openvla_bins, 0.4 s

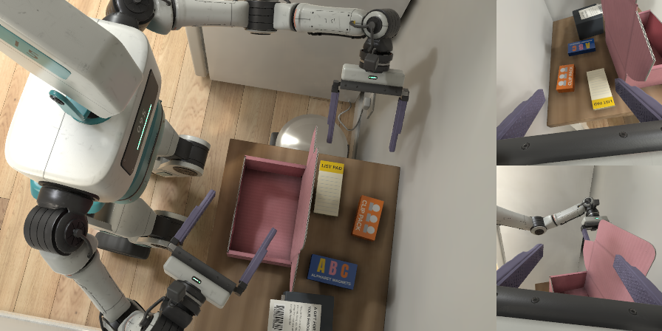R -15 97 999, 52 -77 37, 85 52 -12, 128. L 255 -55 1167, -8 92 39, -98 -14 14, 128. Base. Camera 1262, 1 -26 -97

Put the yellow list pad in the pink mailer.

128 128 128 128 128 128 255 119 178 174 177 119 126 255 128 128 128
